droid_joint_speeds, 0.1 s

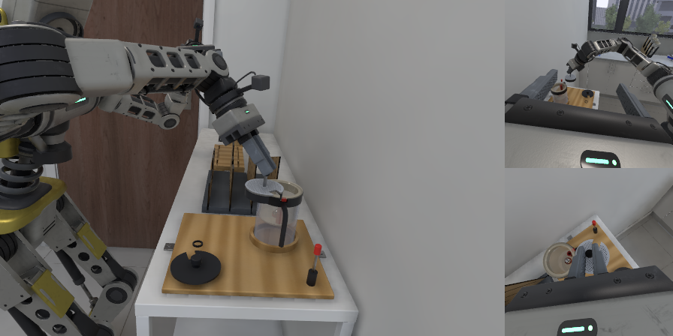R joints 119 43 -108 102 -109 83 83, 557 -239 210, 60 -27 -76, -41 -91 0, 13. L joints 55 43 -9 116 -64 67 -24, 384 113 379, 17 -98 -7, -98 -15 -16, 110. Torso joints 356. Base. Camera 475 -791 411, 9 93 -35, 99 -6 10

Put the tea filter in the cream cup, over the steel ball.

[-0.08, -0.62, 0.02, -0.59, 0.11, 0.44, 0.58, 0.94, 0.00, 0.00, 0.00, 0.00, 0.00, 0.00, 0.00, 0.00, 0.000, 0.000, 0.000, 0.00]
